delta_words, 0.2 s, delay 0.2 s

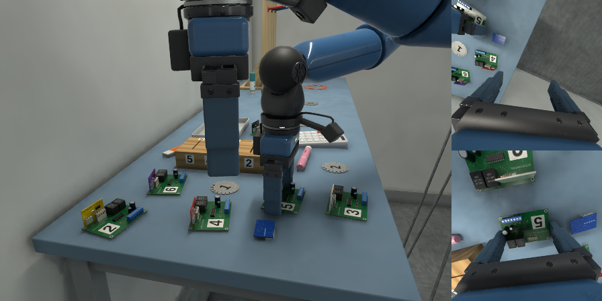R 88 298 545, 0 100 0, -36 0 -93, 91. L -6 119 331, 0 100 0, 0 0 -100, 94. Base. Camera 310, -1 36 93, 100 3 0

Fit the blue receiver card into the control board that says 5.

R right 0 tipaway 0 close 13 L right 0 B500500500
